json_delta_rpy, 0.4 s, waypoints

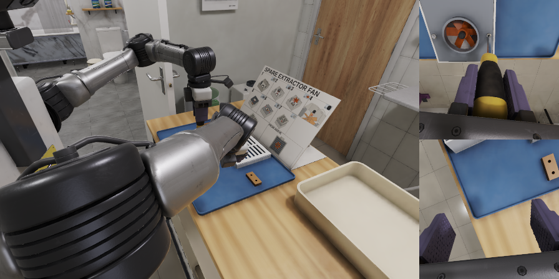R 531 46 203, -7 50 -86, 99 14 0, 94. L 491 236 232, 0 -1 -100, 16 -99 1, 29. Base. Camera 456 -429 598, 8 82 -57, 100 -10 1

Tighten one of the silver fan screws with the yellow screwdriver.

{"right": {"position": {"x": -0.8, "y": -0.3, "z": -0.2}}, "left": {"position": {"x": -0.2, "y": -1.0, "z": -4.1}, "rotation": {"roll": 0.5, "pitch": 0.1, "yaw": -55.4}, "grip": 0.01}}
